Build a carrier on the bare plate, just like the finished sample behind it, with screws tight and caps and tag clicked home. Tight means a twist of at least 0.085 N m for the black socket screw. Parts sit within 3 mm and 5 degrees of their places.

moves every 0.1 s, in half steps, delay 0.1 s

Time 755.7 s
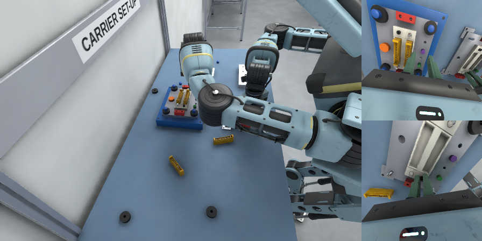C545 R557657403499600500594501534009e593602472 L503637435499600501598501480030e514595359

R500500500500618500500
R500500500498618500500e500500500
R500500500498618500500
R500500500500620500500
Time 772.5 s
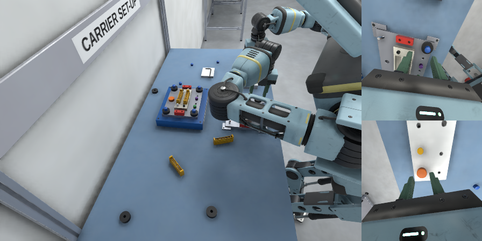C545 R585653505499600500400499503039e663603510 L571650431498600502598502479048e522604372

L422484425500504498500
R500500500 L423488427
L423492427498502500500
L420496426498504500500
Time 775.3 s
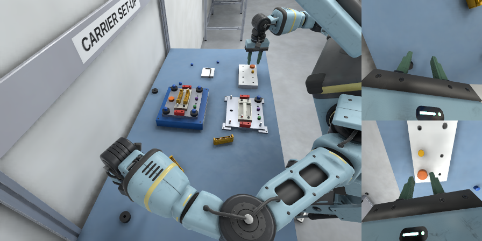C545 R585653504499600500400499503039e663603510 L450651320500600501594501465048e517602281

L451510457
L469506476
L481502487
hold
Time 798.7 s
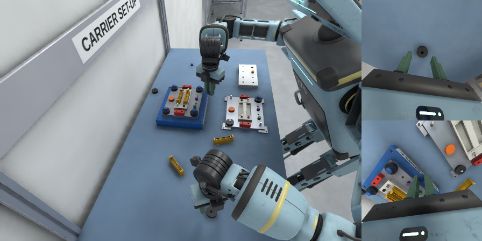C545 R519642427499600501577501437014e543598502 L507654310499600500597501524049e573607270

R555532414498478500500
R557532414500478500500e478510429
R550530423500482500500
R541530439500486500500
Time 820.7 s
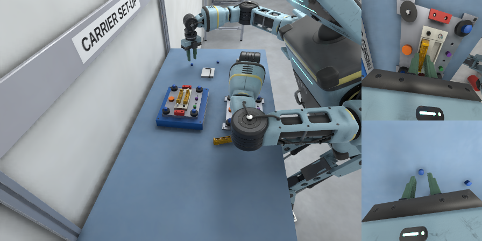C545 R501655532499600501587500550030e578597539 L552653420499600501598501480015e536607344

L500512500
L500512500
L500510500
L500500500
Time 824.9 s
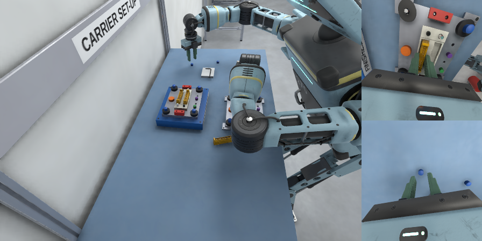C545 R501655532499600501587500550030e578597539 L553655420499600502598501480015e536609344

hold
L489508494
L491506498496498501500
L494508499496496503500
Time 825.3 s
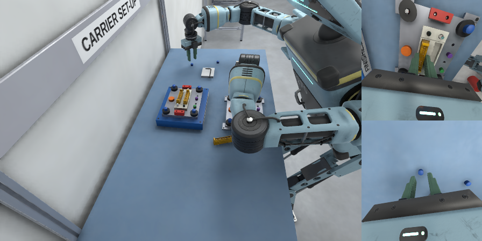C545 R501655532499600501587500550030e578597539 L552655420500600502598500480015e536609343

L496508501498496502500
L498506502498498502500
L500506502498502502500
L502506502500504500500
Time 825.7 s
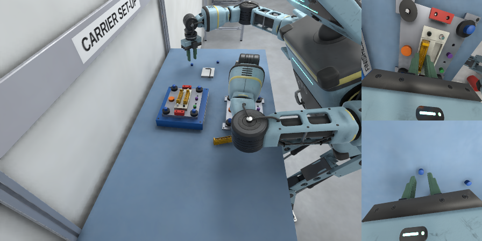C545 R501655532499600501587500550030e578597539 L552655420500600501598500481015e536609344

L502506500500506500500
hold
L500506502
L501506504
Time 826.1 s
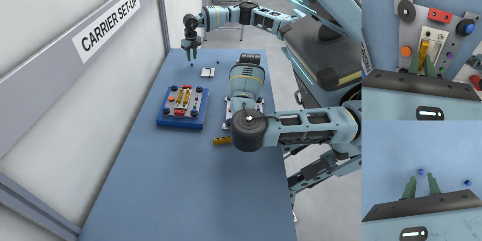C545 R501655532499600501587500550030e578597539 L553655420499600501598501478015e536608345

L499506504
L501506504
L501506506
L503506507
hold
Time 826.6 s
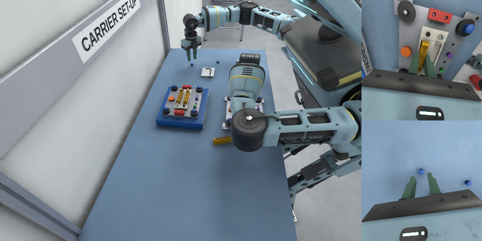C545 R501655532499600501587500550030e578597539 L553655420499600500598501478015e536608345

L506506509
L506506511
L508506509
L500500502500500500500
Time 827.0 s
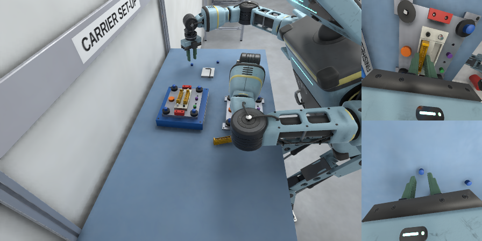C545 R501655531499600501587500550030e578597539 L553655420499600499598501478015e536608346

hold
hold
hold
hold
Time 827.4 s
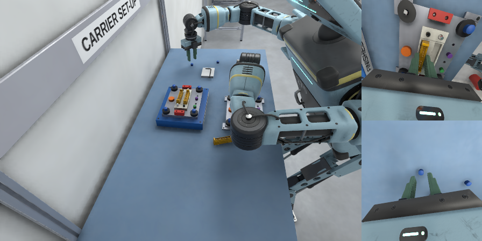C545 R501655532499600501587500550030e578597539 L553655420498600499598501479015e536608346

L500500502502500500515
hold
hold
hold
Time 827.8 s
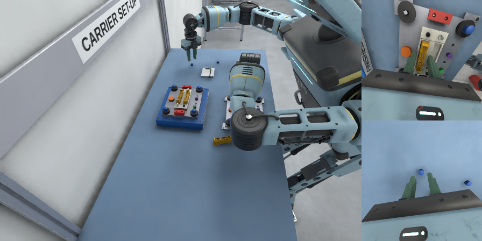C545 R501655532499600501587500550030e578597539 L553655420499600500598501479030e536608346

R500504500
R500514500 L500498500
R498522500 L500494500
R496528501 L500488500
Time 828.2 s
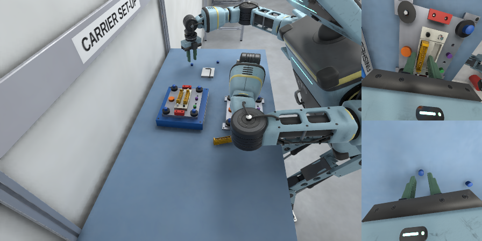C545 R501657532499600501587500550030e578598539 L553654420499600500598501479030e536608345

R498528500 L500486500
R500526500 L500486500
R500518500 L500488500
R500512500 L500492500
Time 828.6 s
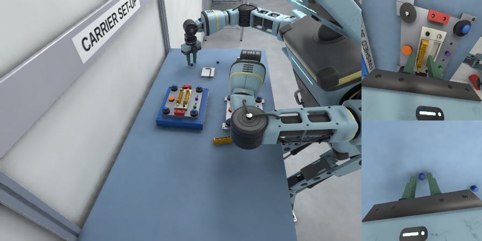C545 R500663532499600501587500550030e578600539 L553651420499600500598501479030e536607346

R500506500 L500494500
hold
hold
hold
R500500500500500500470
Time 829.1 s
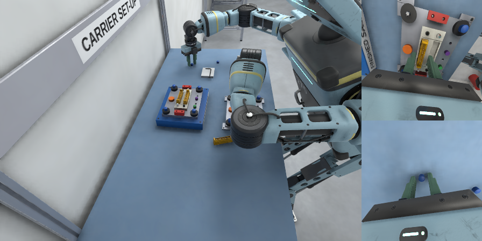C545 R500664532499600501587500550030e578600539 L553650420499600500598501479030e536606346

hold
hold
hold
R500498500 L497498496500504500500
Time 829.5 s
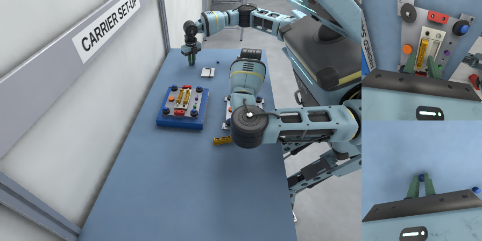C545 R500664532499600501587500550015e578600539 L553650420499600500598501479030e536606346

R500492500 L491492487500512500500
R503484493 L480488469500526500500
R509478482 L467488447500544500500
R519476462 L458494431500556500500
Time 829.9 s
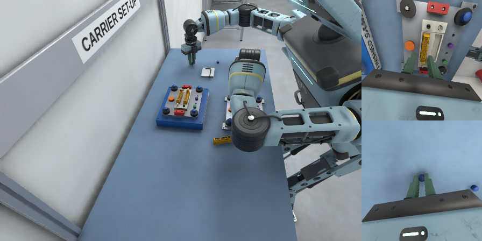C545 R501661531499600501587500550015e578600539 L550649416498600500594501465030e535605342

R531476437 L453500426500562500500
R541478419 L451504426502564498500
R544482412 L453508426500564498500
R545484408 L453512424500564500500
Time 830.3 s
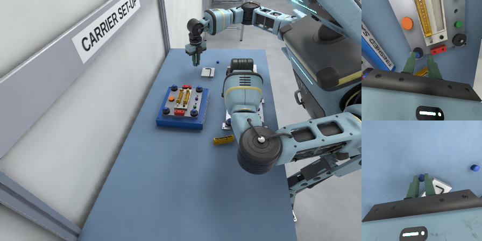C545 R508656517499600502587500550015e581599541 L539648400499600501568501427030e537605325

R547488405e500490500 L453516424500564500500
R547490405 L456516431500560500500
R547492405 L465516444500548500500
R545496408 L476514462500534500500
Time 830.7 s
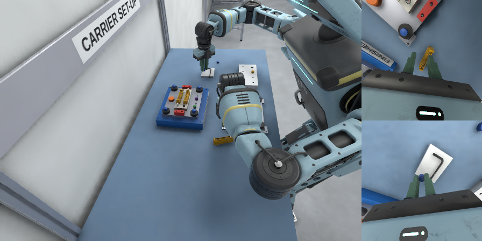C545 R518654496499600501587500550015e582597541 L529652384500600502529502404030e541607309

R546498410 L486508478500520500500
R545500408 L492504489500510500500
R545500408e461494477 L497502494
R543500408e453492470
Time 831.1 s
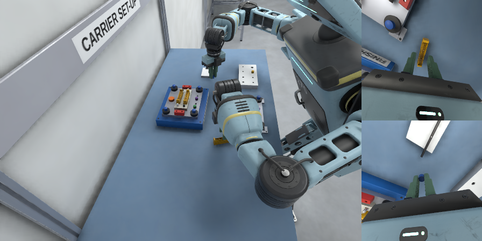C545 R528653476499600501587500550015e576597538 L526653380500600502516502401030e544608304

R545500408e448494465 Le498494502
R545500408e445498460
R545498406e439496449
R540500415
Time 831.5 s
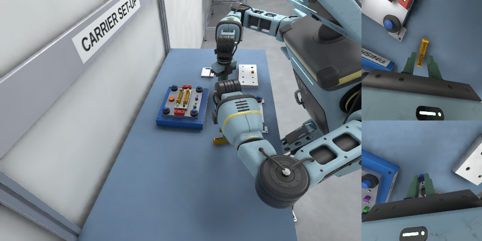C545 R538653456499600501587501550015e565596530 L527653380500600501516501401030e544607304

R534500432
R523500453
R515500471
R508500486
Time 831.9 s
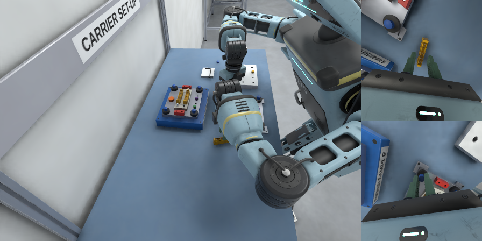C545 R544653442499600501587500550015e554596520 L527653380500600502516502401030e544607304

hold
hold
hold
R500502500
R500508500
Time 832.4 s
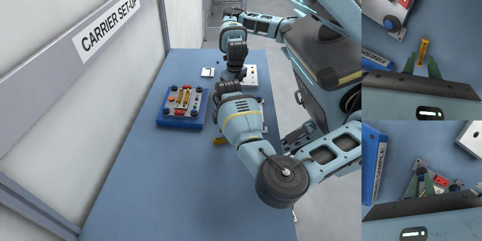C545 R545653441499600500587501550015e553596518 L527653380500600502516502401030e544607304

R500510500
R500512500
R500512500
R500512500
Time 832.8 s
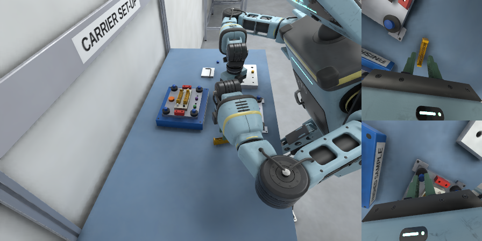C545 R545655441499600500587500550015e553597518 L527653380500600502516502401030e544607304

R500510500
R500510500
R500512500
R500516500
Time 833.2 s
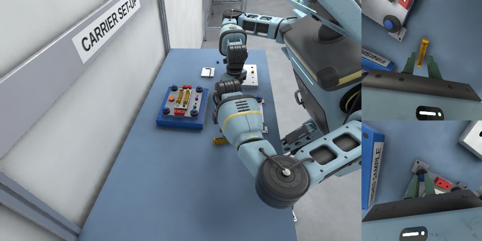C545 R545657441499600500587501550015e553598518 L527653380500600502516502401030e544607304

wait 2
R500506500
R500500500
R500498500
hold
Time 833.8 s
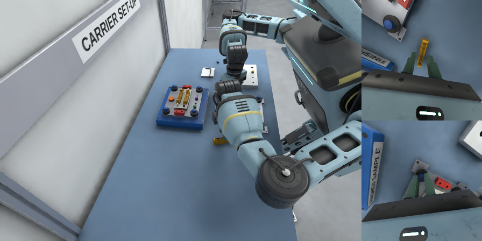C545 R545657441499600500587500550015e553598518 L527653380500600502516502401030e544607304

hold
R498498500500500500515
hold
R500498500
hold
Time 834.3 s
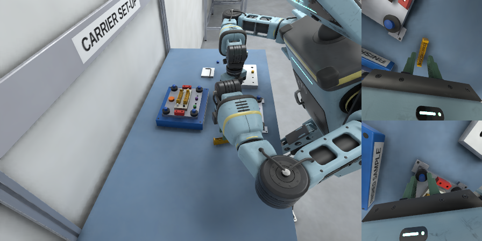C545 R545657441499600500587501550030e553598518 L527653380500600502516502401030e544607304

R500498500 L500506500
R500496500 L500518500498500500500
R500490500 L500528500
R500484500 L500528500
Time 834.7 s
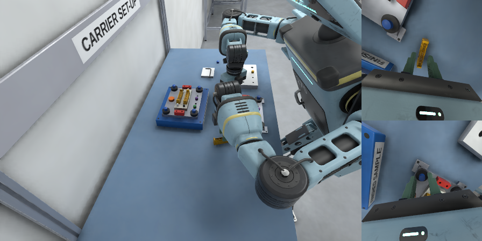C545 R545656441499600500587501550030e553598518 L527656380500600501516501401030e544608304

R500482500e500484500 L500524498
R500486500 L500516498500500502500
R500492500
hold
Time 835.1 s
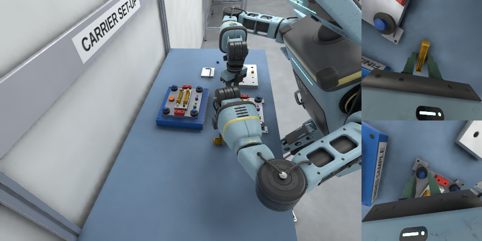C545 R545653441499600500587501550030e553596518 L527660380499600501516501401030e544611304

R500500500
hold
L500502500
L500502500500500500470
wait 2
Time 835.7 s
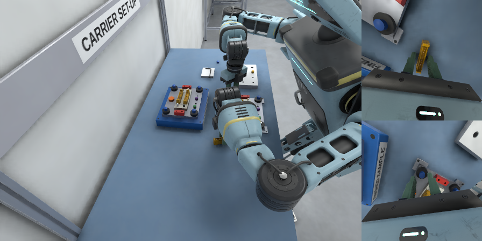C545 R545653441499600500587501550030e553595518 L527660380499600501516501401028e544611304

hold
hold
hold
R500500508 L500492500
R498500521 L500480500
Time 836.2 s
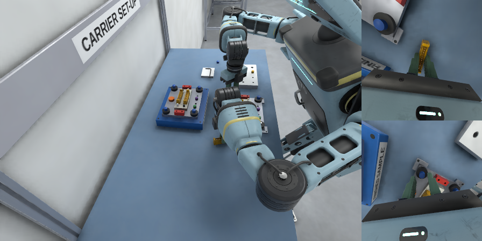C545 R545653441499600500587500550030e553595518 L527660380499600501516501401015e544611304

R493500546 L503466506500496500500
R488502576 L511454512498490500500
R488502596 L523452526498478500500
R490502604e591500572 L537456544500462500500e482474534
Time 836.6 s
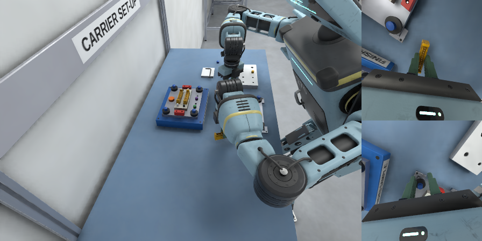C545 R543653454499600500587501550030e561596527 L528652382499600500521501402015e543608305

R490502606e591498562 L548462556500452498500
R490502604e592502555 L550470558500448498500
R490502608e593506547 L550476559500446500500
R492502607e586506536 L551482561500446500500
